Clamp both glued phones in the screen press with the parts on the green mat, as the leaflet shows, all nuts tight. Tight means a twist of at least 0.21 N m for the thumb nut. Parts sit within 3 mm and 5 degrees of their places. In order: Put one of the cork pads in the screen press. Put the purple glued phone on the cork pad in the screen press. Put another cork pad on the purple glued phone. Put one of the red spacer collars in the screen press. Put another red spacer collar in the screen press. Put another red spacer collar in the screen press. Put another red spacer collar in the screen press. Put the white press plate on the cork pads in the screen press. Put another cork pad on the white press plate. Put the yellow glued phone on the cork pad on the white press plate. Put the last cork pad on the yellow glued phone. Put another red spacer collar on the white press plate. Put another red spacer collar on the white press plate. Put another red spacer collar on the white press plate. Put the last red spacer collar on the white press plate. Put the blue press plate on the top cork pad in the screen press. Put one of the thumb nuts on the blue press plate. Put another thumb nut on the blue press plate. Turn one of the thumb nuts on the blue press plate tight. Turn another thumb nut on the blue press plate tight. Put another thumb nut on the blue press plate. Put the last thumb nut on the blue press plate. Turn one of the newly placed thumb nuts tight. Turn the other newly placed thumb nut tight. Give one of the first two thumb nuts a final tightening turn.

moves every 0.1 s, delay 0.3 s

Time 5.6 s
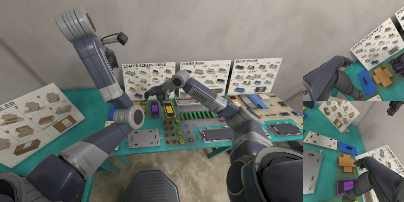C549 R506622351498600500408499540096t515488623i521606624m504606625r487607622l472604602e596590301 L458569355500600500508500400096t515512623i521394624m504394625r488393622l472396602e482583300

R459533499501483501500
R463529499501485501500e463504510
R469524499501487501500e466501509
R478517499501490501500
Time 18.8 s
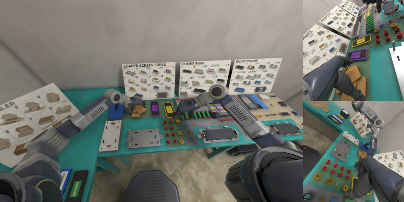C549 R549629329499600500400499509055t515499624i515595626m506543574r490540566l479539560e617595268 L481647356502600500421502439096t515512623i521394624m504394625r488393622l472396602e405599282

L504501503
L501500501
hold
hold
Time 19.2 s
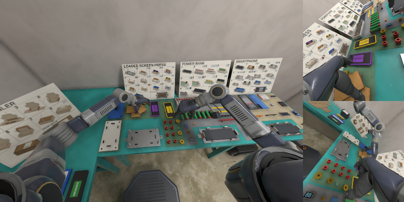C549 R550629329499600500400499509055t515499624i515595626m506543574r490540566l479539560e617595267 L487650361502600501423502436096t515512623i521394624m504394625r488393622l472396602e412599288

hold
hold
L499500499
L498500499
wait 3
Lm500501500
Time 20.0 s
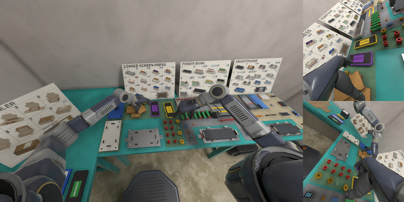C549 R550629329499600500400499509055t515499624i515595626m506543574r490540566l479539560e617595267 L487650361502600502423503436096t515512623i521394624m504394625r488393622l472396602e412599288

Li498500500m500515500r500508501l500501501
Li496500500m500547485r500538496l502520507
Li495500500m501555465r502563471l505552498
Lm502542453r502553450l507562471
Li498500500m502517464r502526452l505541452
Lm501505483r501505473
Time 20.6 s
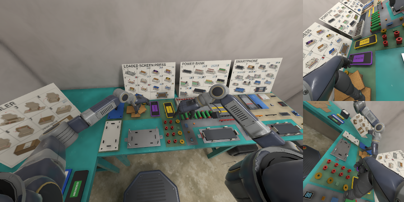C549 R550629329499600500400499509055t515499624i515595626m506543574r490540566l479539560e617595267 L487650361502600502423503436093t515512623i519394624m504414624r487407623l472401605e412599288

Lm501501495l500500485
Ll501500498
L499503499t500492501i500508501m500500499r500500498l500500497
L499511500500499500500t500498501i500503501
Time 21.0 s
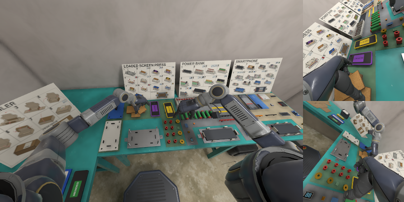C549 R550629329499600500400499509055t515499624i515595626m506543574r490540566l479539560e617595267 L487650361502600502423503436072t515512623i516395624m506456576r490460569l479462565e412599288

L500516500500498500500t500488503i500512503m500500498r500499498l500500497
L500517499t500495501i500504501m499500500r500499500l501500499
L499513499t500492501i500508501m500500499r500499500
L499509499t500502499i500498499m500500501r500500501
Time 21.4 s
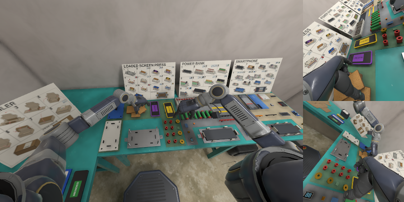C549 R550629329499600500400499509055t515499624i515595626m506543574r490540566l479539560e617595267 L487652361502600502424503436064t515507624i515400625m506456574r490460566l478461560e413600287

L500504499t500495499i500506499
L500501499t500492499i500508499
Lt500491499i500509499
Lt500492500
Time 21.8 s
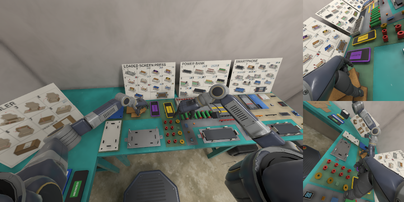C549 R550629329499600500400499509055t515499624i515595626m506543574r490540566l479539560e617595267 L487658361502600501424502435054t515501625i515407626m506456574r490460566l479461559e414603286

Lt500497500i500504500
Lt500489500i500512500m500500497r500500497l500499498
Lt501481499i501520499l500500497
L500494498t501479499i501520498m500500497r500500497
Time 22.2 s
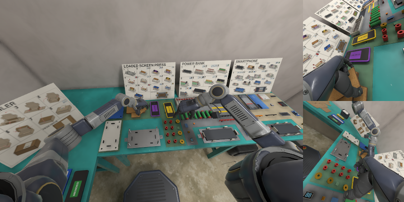C549 R550629329499600500400499509055t515499624i515595626m506543574r490540566l479539560e617595267 L487659361502600501424502435046t515495624i515413625m506456574r490460566l479461559e414603286

L500484497500499500500t501477499i502522498m500500497r500500497l501500498e495492503
L502477493500496500500m500500497r500500497l501499498
L505476484500491500500t501477498m500500497r500500497l501499498
L509479475500487500500m500500497r500500497l500500498
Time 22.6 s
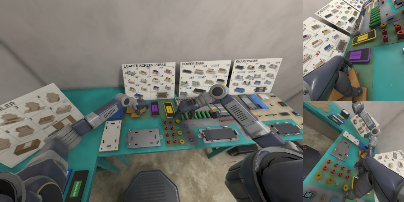C549 R550629329499600500400499509055t515499624i515595626m506543574r490540566l479539560e617595267 L487658361502600501424502435044t515495624i515415625m506456571r490460563l479461557e414602286

L512483469500485500500m500500497l500500498
L513486467500483500500t501478498m500500497r500499497l500500498
L513486467500482500500
L513488469499483500500m500499497l500499499e510510498
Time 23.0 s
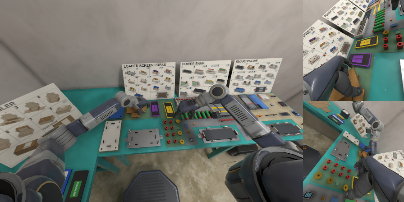C549 R550629329499600500400499509055t515499624i515595626m506543574r490540566l479539560e617595267 L490648355502600502433502426043t515494624i516415625m506456568r490460560l479460554e411601285

L512491472499484500500e512508501
L509493476500487500500r499499499l500499499e512507502
L507495482500491500500
L506496483499491500500
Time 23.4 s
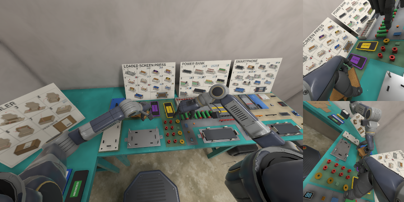C549 R550629329499600500400499509055t515499624i515595626m506543574r490540566l479539560e617595268 L496642341502600502455503411043t515494624i516415625m506456564r490459557l479460552e413607282

L508496478499489500500r500498499l500499499
L510497472500486501500
L512498468500483501500
L513500468500483500500
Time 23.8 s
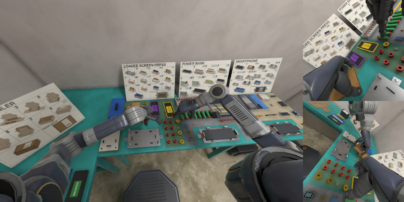C549 R550629329499600500400499509055t515499624i515595626m506543574r490540566l479539560e617595268 L499640332502600502471503404044t515494624i516415625m506455563r490458556l478459551e418610282

L512503471500484500500e527507503
L509513477500488501500
L504526486500493501500
L501530493499497500500
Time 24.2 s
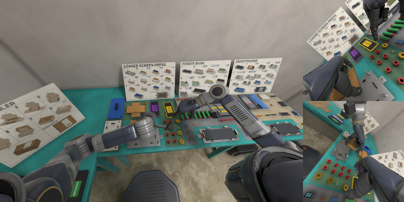C549 R550629329499600500400499509055t515499624i515595626m506543574r490540566l479539560e617595268 L504639320501600503495503400044t515494624i516415625m506455563r490457556l478458550e429615282

L500525497
L499517499500500500500
L499510499e498500499
L500504499
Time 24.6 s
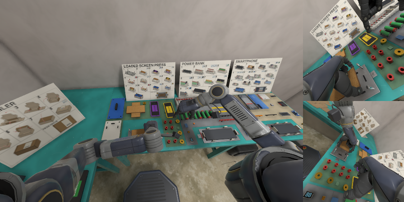C549 R549629329499600500400499509055t515499624i515595626m506543574r490540566l479539560e617595268 L507648313500600502507502400044t515494624i516415625m506455563r490457556l478458550e433619279

L499501499
hold
hold
hold
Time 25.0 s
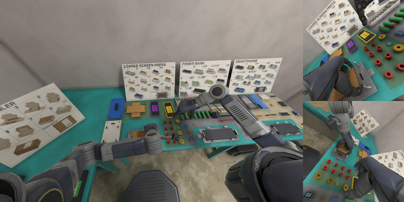C549 R549629329499600500400499509055t515499624i515595626m506543574r490540566l479539560e617595268 L507654313500600502507502400044t515494624i516415625m506455563r490457556l478458550e432620277

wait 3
L499502500
L499504500501499500500
L499507499
L500508498
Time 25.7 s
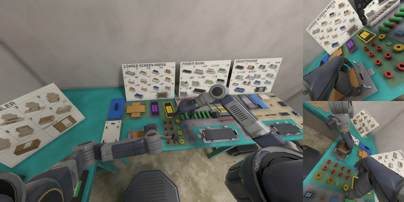C549 R550629329499600500400499509055t515499624i515595626m506543574r490540566l479539560e617595268 L507654313500600502507502400044t515494624i516415625m506455563r490457556l478458550e432620277

L500506499500499500500
L499504499500498500500
L499502499500499500500
L499501499500502500500
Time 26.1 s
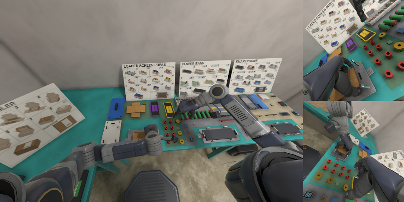C549 R550629329499600500400499509055t515499624i515595626m506543574r490540566l479539560e617595268 L507657313500600503508503400044t515494624i516415625m506455563r490457556l478458550e432621276

L499500499500503500500
L499500499500503500500
L499500499500500500500
L499500499500498500500
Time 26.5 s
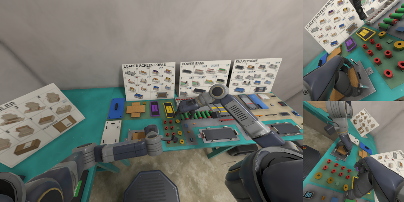C549 R549629329499600500400499509055t515499624i515595626m506543574r490540566l479539560e617595268 L507658313500600503508503400044t515494624i516415625m506455563r490457556l478458550e432621275

L500502499
L500503500t501483499i500517499
L499502499t500494500i500506500
L499501499t500501500i500499500
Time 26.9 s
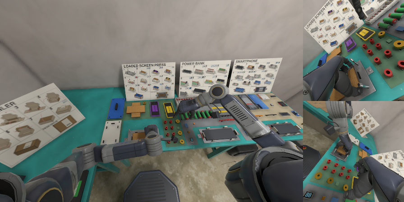C549 R550629329499600500400499509055t515499624i515595626m506543574r490540566l479539560e617595268 L507659313500600502508502400044t515494624i516415625m506455563r490457556l478458550e432621275

Lt500502500i501498500
L499500499t500503500i500497500
Lt500504500i500496500
Lt500505500i500494500m500501505r500502504l500502504
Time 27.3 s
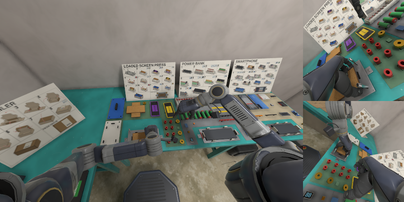C549 R550629329499600500400499509055t515499624i515595626m506543574r490540566l479539560e617595268 L507660313500600502508502400046t515495624i515413625m506455563r490457556l478458550e432621275

Lt500503500m500501506r500501503l500501503
R498500500 L499498499t500501500m500500507r500502507l501502506
R493503505500499499500 L499491499m500500506r500501504l501501502
R487507512 L499482499m500500505r500500504l500500502e501496508
